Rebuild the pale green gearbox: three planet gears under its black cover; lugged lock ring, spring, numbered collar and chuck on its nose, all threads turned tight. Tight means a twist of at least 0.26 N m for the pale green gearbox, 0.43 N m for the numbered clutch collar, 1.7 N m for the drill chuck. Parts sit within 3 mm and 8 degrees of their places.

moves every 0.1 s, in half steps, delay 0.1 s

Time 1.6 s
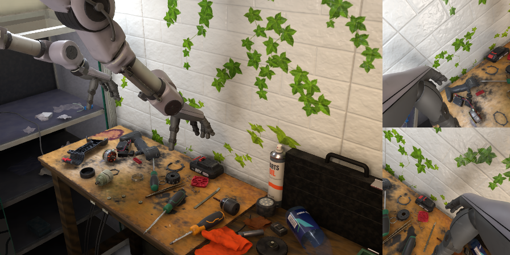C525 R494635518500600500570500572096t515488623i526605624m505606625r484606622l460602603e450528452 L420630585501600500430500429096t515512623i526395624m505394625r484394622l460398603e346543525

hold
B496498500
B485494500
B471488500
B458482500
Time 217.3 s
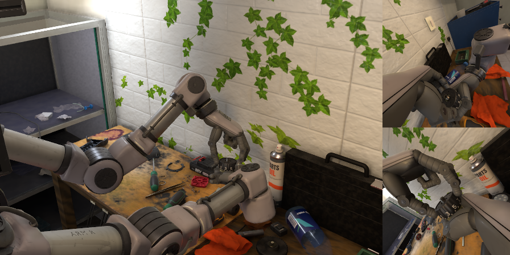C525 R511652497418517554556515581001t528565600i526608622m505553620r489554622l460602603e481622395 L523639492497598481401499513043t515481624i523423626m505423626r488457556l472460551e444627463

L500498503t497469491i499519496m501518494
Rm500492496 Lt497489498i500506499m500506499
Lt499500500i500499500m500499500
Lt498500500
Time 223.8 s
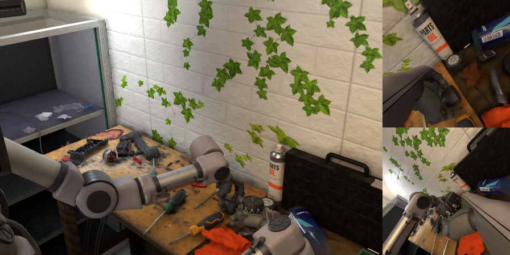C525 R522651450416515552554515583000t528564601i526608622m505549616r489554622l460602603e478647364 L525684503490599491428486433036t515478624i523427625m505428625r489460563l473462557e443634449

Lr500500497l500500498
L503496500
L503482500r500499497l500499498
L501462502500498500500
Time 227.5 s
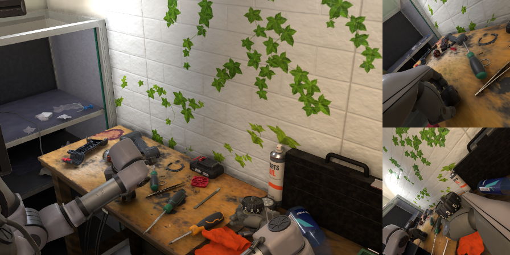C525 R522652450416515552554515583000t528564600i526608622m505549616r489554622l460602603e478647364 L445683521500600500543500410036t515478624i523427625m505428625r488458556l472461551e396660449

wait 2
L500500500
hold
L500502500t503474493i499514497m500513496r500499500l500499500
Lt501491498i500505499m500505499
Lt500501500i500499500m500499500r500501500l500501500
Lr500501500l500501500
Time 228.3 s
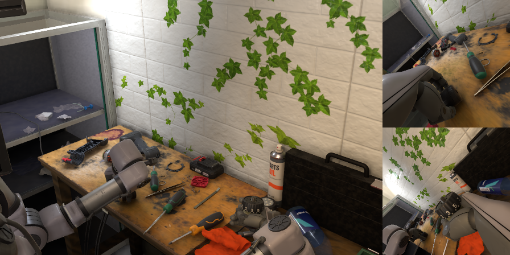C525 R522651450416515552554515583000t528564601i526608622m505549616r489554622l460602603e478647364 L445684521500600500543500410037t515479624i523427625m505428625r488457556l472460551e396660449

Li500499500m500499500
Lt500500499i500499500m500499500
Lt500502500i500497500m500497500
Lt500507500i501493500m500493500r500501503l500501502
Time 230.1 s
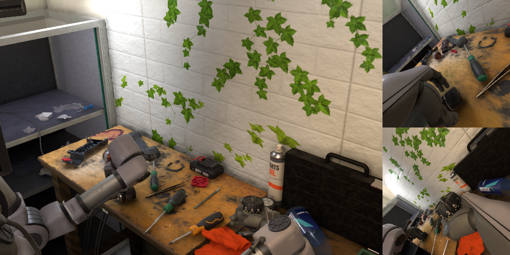C525 R522651450416515552554515583000t528564601i526608622m505549616r489554622l460602603e478647364 L445679521500600500540500408057t515489624i524418625m505418625r489460566l473463559e397660450

L500472500500572500500
L498484501500584500500
L500492503500590500500
L501498502500592500500
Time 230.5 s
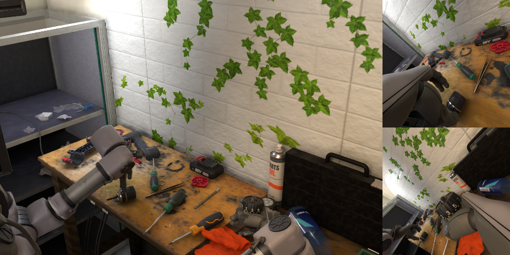C525 R522651450416515552554515583000t528564600i526608622m505549616r489554622l460602603e478647364 L445673521500600500495500400057t515489624i524418625m505418625r489460566l473463559e386661453

L503500500499592498500
L503500500499592498500
L501500502499590498500
L501500502499590498500
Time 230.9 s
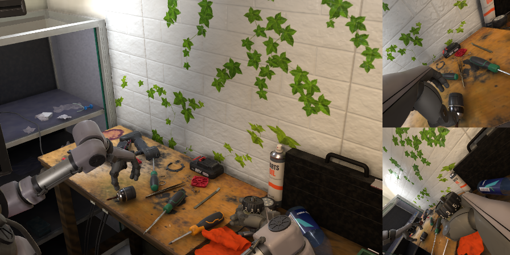C525 R522651450416515552554515583000t528564600i526608622m505549616r489554622l460602603e478647364 L446672522499600501432500426057t515489624i524418625m505418625r489460566l473463559e362654468

L501500502499590498500
L501500502497592500500
L503500503496590498500
L503498503496588498500
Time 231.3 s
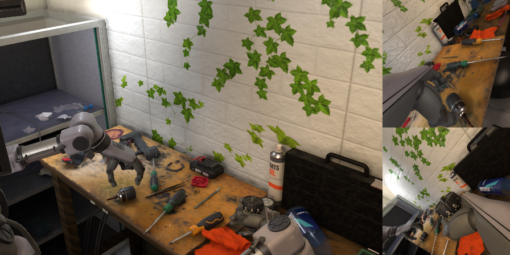C525 R522652450416515552554515583000t528564601i526608622m505549616r489554622l460602603e478647364 L446672522499600501401499486057t515489624i524418625m505418625r489460566l473463559e348635488

L503498503499590498500
L503498503499590498500
L503500503497588500500
L503500500498580501500
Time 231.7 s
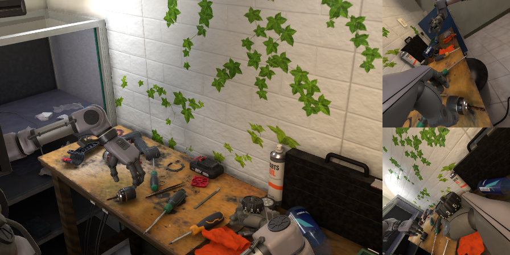C525 R522652450416515552554515583000t528564600i526608622m505549616r489554622l460602603e478647364 L446672522500600501414500551057t515489624i524418625m505418625r489460566l473463559e358632495

L503500500498570501500
L501500502500552503500
L500500500500534503500
L500500500500516503500
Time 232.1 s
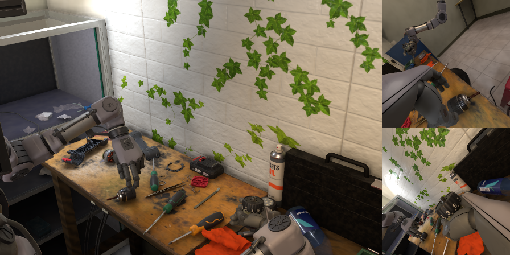C525 R522651450416515552554515583000t528564600i526608622m505549616r489554622l460602603e478647364 L446672522501600500450500587057t515489624i524418625m505418625r489460566l473463559e376637495

hold
L498500501500500500500
L500500500500500500500
L500502500t500499500
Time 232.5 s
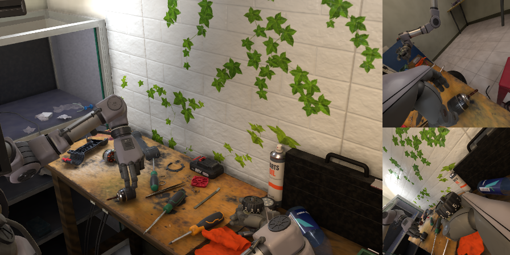C525 R522651450416515552554515583000t528564601i526608622m505549616r489554622l460602603e478647364 L446672522500600500457500590057t515489624i524418625m505418625r489460566l473463559e379637494

L501514502i500501500m500501500
L498530501500498500500
L498540501
L498542501500498500500
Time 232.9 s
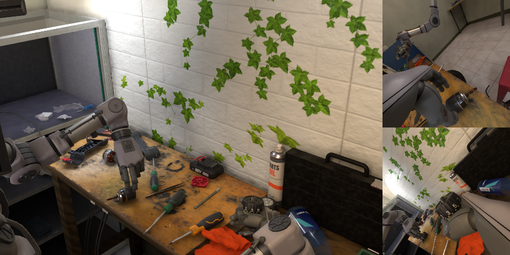C525 R522651450416515552554515583000t528564600i526608622m505549616r489554622l460602603e478647364 L446675522500600500456500590055t515488624i524418625m505418625r489460566l473463559e380638493

L500536500
L500528500
L500516500
hold
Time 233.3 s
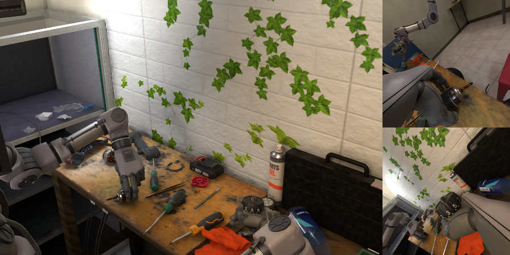C525 R522651450416515552554515583000t528564600i526608622m505549616r489554622l460602603e478647364 L446683522500600500456500590055t515488624i524418625m505418625r489460566l473463559e381640491

hold
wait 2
Lt500496500i500503500m500504500
Lt500495500i500505500m500505500
Lt500495500i500505500m500505500
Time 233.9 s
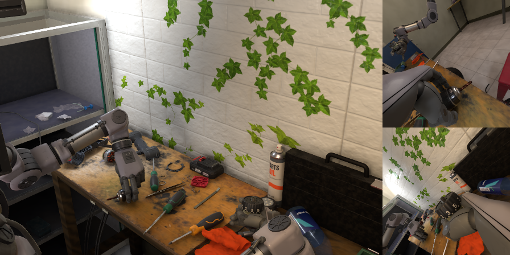C525 R522651450416515552554515583000t528564600i526608622m505549616r489554622l460602603e478647364 L446684522500600500456500590051t515486624i523420625m505421625r489460566l473463559e381641491

Lt500496500i500505500m500505500
Lt500496500i500505500m500505500
Li500505500m500505500
Lt500501500i500502500m500501500
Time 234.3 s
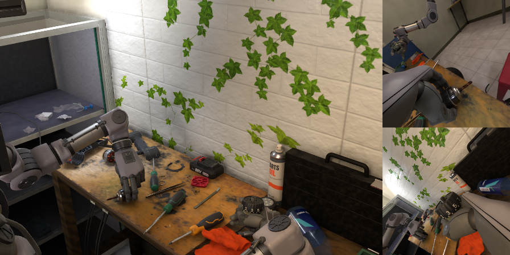C525 R522651450416515552554515583000t528564600i526608622m505549616r489554622l460602603e478647364 L446684522500600500456500590041t515482624i523426625m505426626r489460566l473463559e381641491

Lt500488498i500505499m500506498r500500499l500500499
Lt502474494i499511498m500512496r500500497l500500498
Lt503465489i499516496m500516494l500500497
Li499516496m500516494r500500497
Lt503466488i499519495m500518493r500500497l500500498
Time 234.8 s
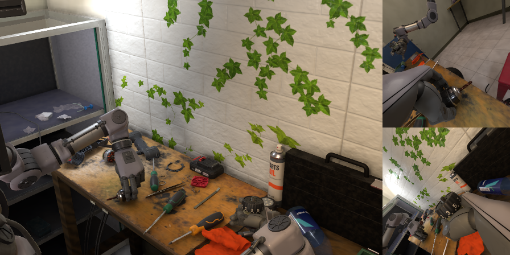C525 R522651450416515552554515583000t528564600i526608622m505549616r489554622l460602603e478647364 L446684522500600500456500590037t515479624i523427625m505428625r489460563l473463557e381641491

Lt503466489l500500498
Lr500500497l500500498
hold
R499500508t500514485m500492495 L500490500t505461485i498520494m500520492r500499497l500499498
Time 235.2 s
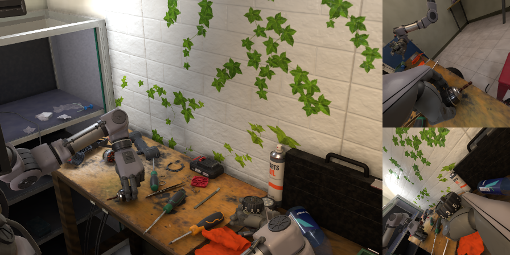C525 R522651450416515552554515583000t528564601i526608622m505549616r489554622l460602603e478647364 L446684522500600500456500590036t514479624i523428625m505428625r489460560l473463555e381641491

R496500522m500491494 L500474500t506460484i498521494m500521492
R490498543m500491493 L501452502500498500500t506459484l500499498
R486498566 L507428502497496500500r500499499
R480498584t499516482 L514426501490492501500
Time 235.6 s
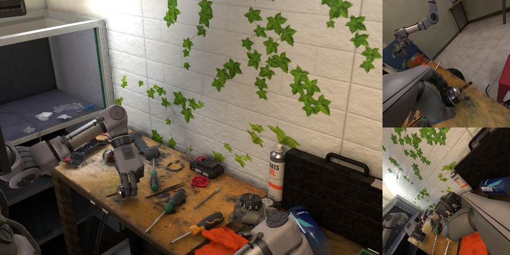C525 R521652455416515552554516583000t529562603i526608622m505546613r489554622l460602603e478646368 L446678522500600500455500589036t515479624i523428625m505428625r488459557l473462553e379639492

R480498595t499511489 L526444496480484502500r500499499l500499499
R478498602 L535458491473476502500
R478498602 L537466491471474504500
R478498594 L536468492471476504500
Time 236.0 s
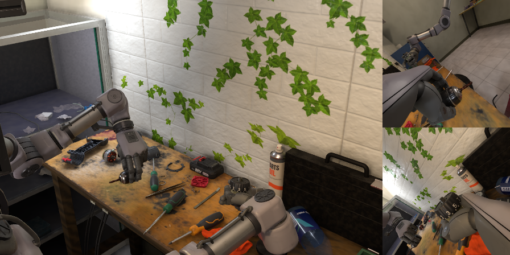C525 R516652474415515551553515583001t529560605i526608622m505544611r489554622l460602603e477638382 L451666521500599487445510583036t515479624i523428625m505428625r488458556l472461551e382635497

R482498582 L535468491471476504500
R486498568 L535470491471474504500
R491500548 L535470491473474502500
R495500525 L535470491472474501500
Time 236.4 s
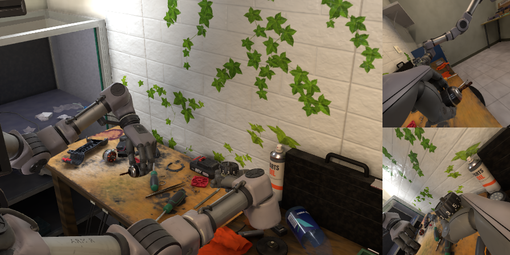C525 R511651492415515551553515583001t529560605i526608622m505544611r489554622l460602603e481625393 L458659518501594466430525567036t515479624i523428625m505428625r488458556l472461551e386633498

L535470491472476501500
R501500502 L533472492473476502500
L535472491473476502500
L535470491471474504500
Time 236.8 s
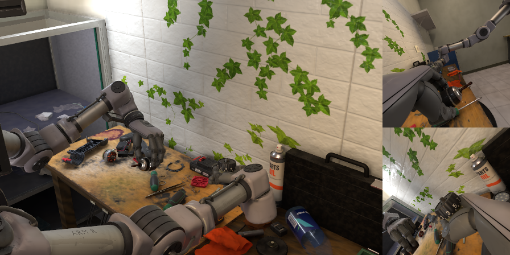C525 R511651495416515552554515583001t529560605i526608622m505544611r489554622l460602603e482621395 L466652515507585449419535547036t515479624i523428625m505428625r488458556l472461551e387632499

L533470489473474502500
L532470491473474502500
L532472491473476502500
L533472489473476502500
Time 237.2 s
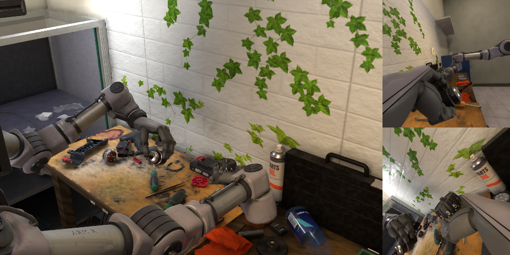C525 R511651495416515552554515583001t529560605i526608622m505544611r489554622l460602603e482621395 L474645513517573434412541523036t515479624i523428625m505429625r488458556l472461551e386632498

L532472488473474502500
L532470488471474504500
L532472488471474504500
L533472489473474502500
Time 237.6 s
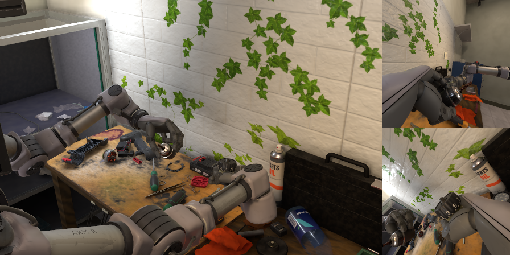C525 R511651495416515552554515583001t529560605i526608622m505544611r489554622l460602603e482621395 L481639510528559424409540497036t515479624i523428625m505429625r488458556l472461551e384634497

L535472488472474501500
L533470487472476501500
L532470485471476504500
L533472487471474504500
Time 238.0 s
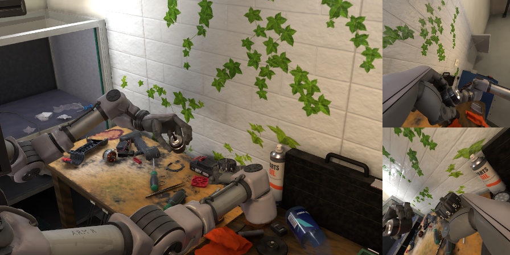C525 R511651495416515552554515583001t529560605i526608622m505544611r489554622l460602603e482621395 L489632507542543420411536472036t515479624i523428625m505429625r488458556l472461551e382637494

L535476485473474502500
L536482484473474502500
L538488483473476502500t506459483m500520493r500499500l500499500
L541492480471474504500
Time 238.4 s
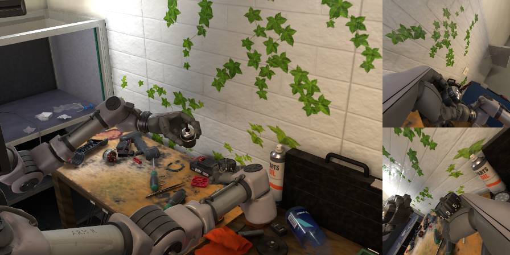C525 R511651495416515552554515583001t529560605i526608622m505544611r489554622l460602603e482621395 L497626504556528422417525450036t515479624i523428625m505429625r488458556l472461551e383643488

L544496477471474504500
L547500478472474501500
L548504476473474502500
L548506476473476502500
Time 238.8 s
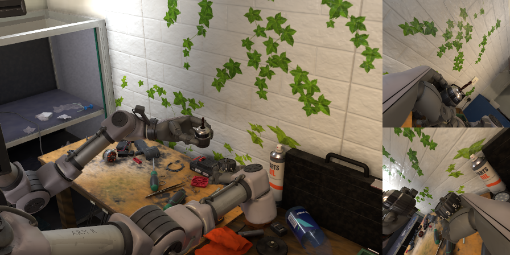C525 R511651495416515552554515583001t529560605i526608622m505544611r489554622l460602603e482621395 L507625500570513430428511431036t515479624i523428625m505428625r488457556l472460551e391652475

L549506473471476504500
L546506476474476504500
L543504479476478503500
L531510484483484502500
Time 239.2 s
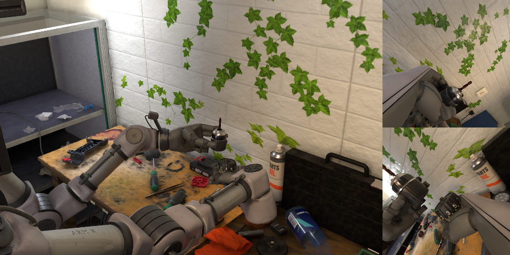C525 R511651495416515552554515583001t529560605i526608622m505544611r489554622l460602603e482621395 L517626495581502442442494419036t515479624i523428625m505428625r488457556l472460551e404657456

L518516490490490501500
L508518493496494501500
L503510497
hold
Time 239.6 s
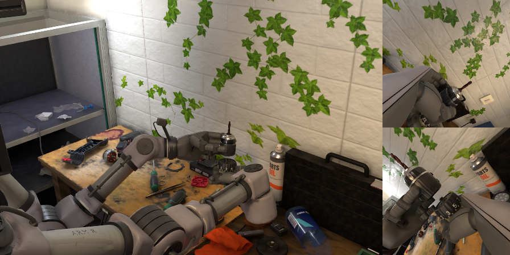C525 R511651495416515552554515583001t529560605i526608622m505544611r489554622l460602603e482621395 L522629493586498449449485415036t515479624i523428625m505428625r488457556l472460551e410657446

hold
hold
hold
R501500502
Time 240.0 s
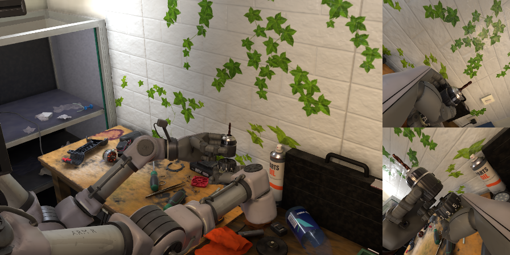C525 R511651495416515552554515583001t529560605i526608622m505544611r489554622l460602603e482621395 L522629493586498449450485415036t515479624i523428625m505428625r488457556l472460551e410657446

R503498503
hold
hold
hold
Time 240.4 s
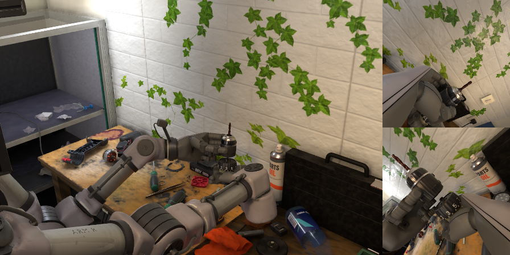C525 R511651496416515552554515583001t529560605i526608622m505544611r489554622l460602603e482620395 L522629493586498449450486415036t515479624i523428625m505428625r488457556l472460551e410657446

L500502500506502500500
L502502499511502501500
L500502497515502502500
L502502496518502503500
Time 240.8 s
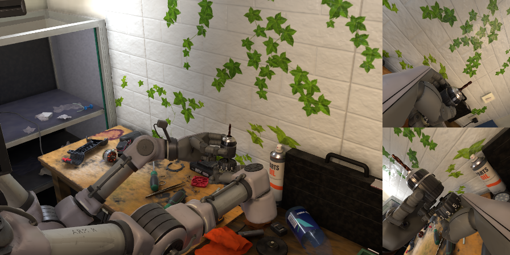C525 R511651496416515552554515583001t529560605i526608622m505544611r489554622l460602603e482620395 L522630492586501449449490415036t515479624i523428625m505428625r488457556l472460551e410657446

L502504496517500504500
L500502497513500502500
L500502497
L500506500503500500500
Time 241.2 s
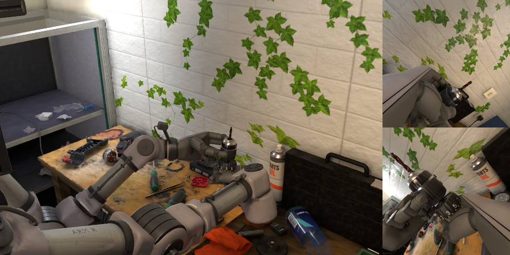C525 R511651496416515552554515583001t529560605i526608622m505544611r489554622l460602603e482620395 L522631492585508449449498414036t515479624i523428625m505428625r488457556l472460551e410657446

L501506502500502500500
L501504502500504500500
L500502503500506500500
L501500504498510501500
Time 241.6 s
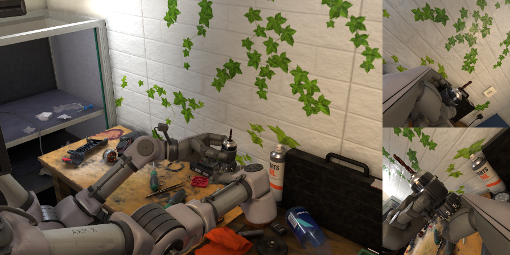C525 R511652496416515552554516583001t529560605i526608622m505544611r489554622l460602603e482620395 L522632492584508447447499415036t516479624i523428625m505428625r488457556l472460551e409657447

L500500506498510501500
L500500506500510500500
L501502504500508500500
L501502504498508501500
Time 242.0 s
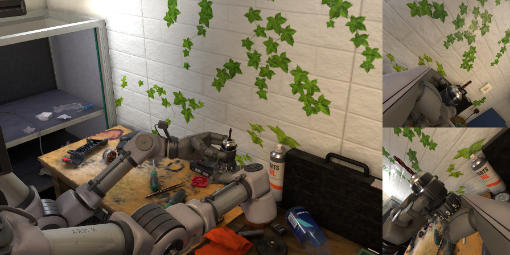C525 R511651496416515552554515583001t529560605i526608622m505544611r489554622l460602603e482620395 L522632492580508441441498419036t516479624i523428625m505428625r488457556l472460551e408656452

R503498500 L501500504497510500500
L501500507494510500500
L501500507492510499500
L500502506489512499500
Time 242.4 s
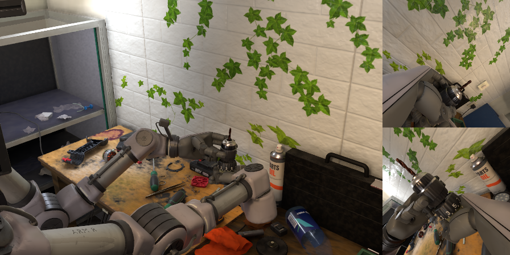C525 R511651496416515552554515583001t529560605i526608622m505544611r489554622l460602603e482620395 L522632493576506435435495424036t516479624i523428625m505428625r488457556l472460551e408655457

L501502504485512498500
L501502507483512499500
L501502504485514498500
L503502503487514498500
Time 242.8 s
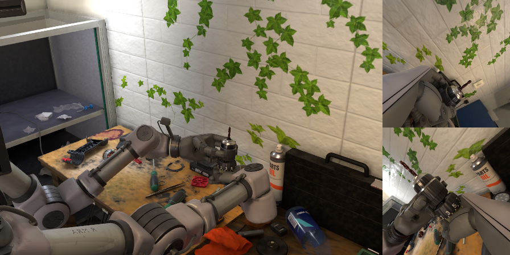C525 R511651496416515552554515583001t528559605i526608622m505544611r489554622l460602603e483620395 L522632493570497428429488431036t516479624i523428625m505428625r488457556l472460551e407653463

L503502503493514498500
L501500502497516497500
L503502500500520497500
L503500500500518497500
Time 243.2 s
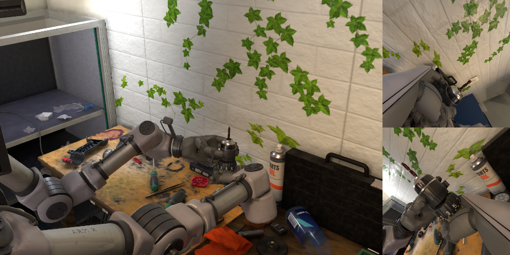C525 R511651496416515552554515583001t528559605i526608622m505544611r489554622l460602603e482620395 L522633493561492421421487440036t516479624i523428625m505428625r488457556l472460551e407651468

L501500502500510500500
L500500500500504500500
hold
L500500500
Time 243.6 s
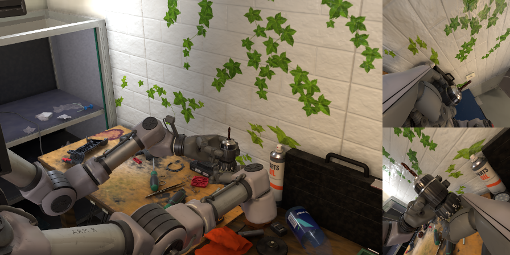C525 R511651496416515552554515583001t528559605i526608622m505544611r489554622l460602603e482620395 L522633493555491417417487446036t515479624i523428625m505428626r488457556l472460551e409648472

hold
L501496502
L501494502
hold
hold
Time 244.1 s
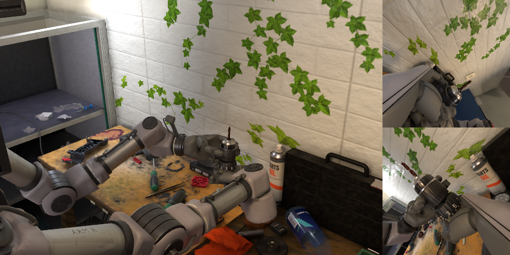C525 R511651496416515552554515583001t528559605i526608622m505544611r489554622l460602603e482620395 L523632493555492417417487446036t515479624i523428625m505428626r488457556l472460551e409648472

hold
L500500500
hold
L500502500
hold
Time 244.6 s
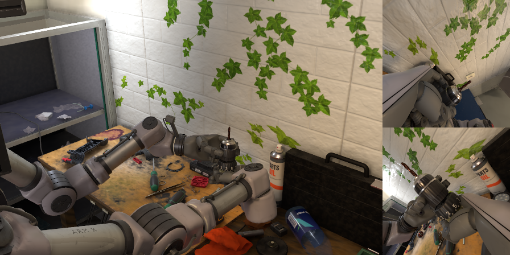C525 R511651496416516552554515583001t528559605i526608622m505544611r489554622l460602603e482620395 L523632493555491417417487446036t515479624i523428625m505428625r488457556l472460551e409648472

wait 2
Lt503478495i499511498m500511497
Lt499500500i500501500m500501500
Lt500501500i500499500m500499500
hold
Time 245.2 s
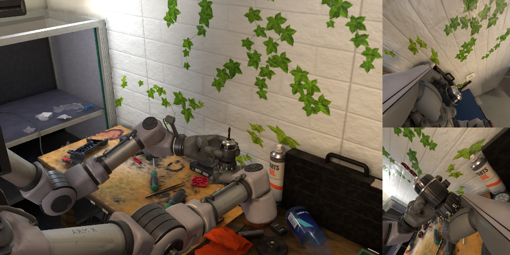C525 R511651496416515552554515583001t528559605i526608622m505544611r489554622l460602603e482620395 L523633493555491417417487446038t515480624i523427626m505428626r488457556l472460551e409648472

Lt500500499i500499500
Lm500499500
Lt500504500i500496500m500496500
Lt500508500i501491499m500492499r500502504l500501504
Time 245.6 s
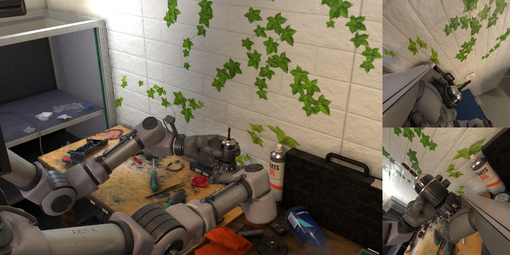C525 R511651496416515552554515583001t528559605i526608622m505544611r489554622l460602603e482620395 L522632493555492417417487446042t515482624i523425626m505425626r488457556l472460551e409648472

Li501490499m500492499r500503506l501503505
Li500495500m500496500r500502507l501502506
Li500500501m500499500r500501506l500501504
Ll500500503
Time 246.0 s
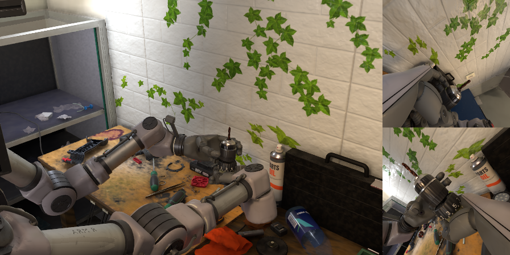C525 R511651496416515552554516583001t528559605i526608622m505544611r489554622l460602603e483620395 L522632493555492417417487446058t515489624i524416625m505417625r489460563l473462557e409648472

Lt500500501i500502500r500500502
Lt500499501
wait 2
L501496502508502506500
L501492502519504513500
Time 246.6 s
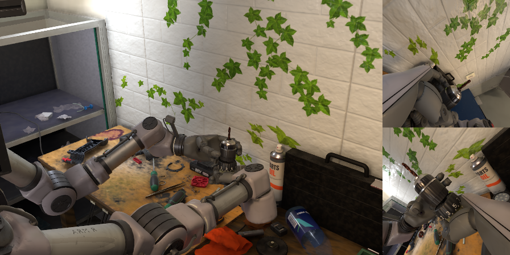C525 R511651496416515552554516583001t528559605i526608622m505544611r489554622l460602603e483620395 L522632493555492417417487446056t515489625i524418625m505418625r489460566l473462559e409648472

L503486500533504519500
L504482499542506527500
L506480498553508533500
L507480499560510538500
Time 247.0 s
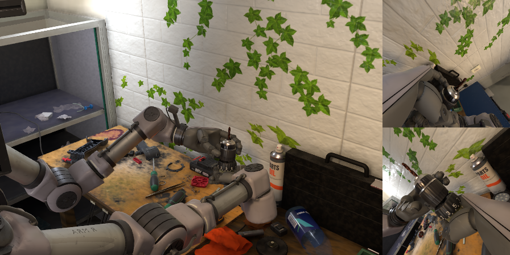C525 R511651496416515552554516583001t528559605i526608622m505544611r489554622l460602603e483620395 L523631493552518416417487446056t515488625i524418625m505418625r489460566l473462559e414645473

L507482499561510540500
L507486496561510540500
L508490493561510540500
L508492491562510541500
